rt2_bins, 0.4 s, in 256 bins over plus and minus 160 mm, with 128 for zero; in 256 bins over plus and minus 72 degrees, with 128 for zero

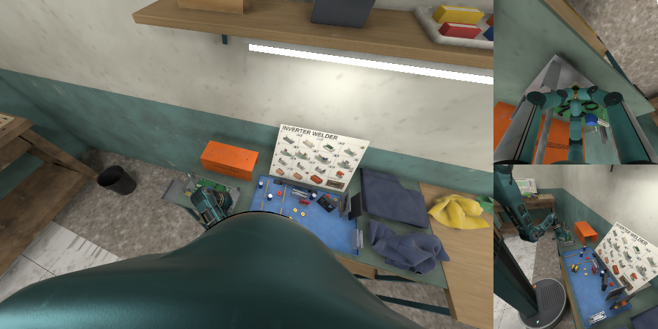R 355 191 41, 26 18 -95, -9 98 16, 8, tips 0 -13 151, 10 6 150, -10 6 149. Base. Camera 96 12 852, 53 10 -84, 19 -98 0

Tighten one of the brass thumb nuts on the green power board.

0 128 128 128 128 128 125 204 128 128 128 129 127 128 127 128 129 128 128 128
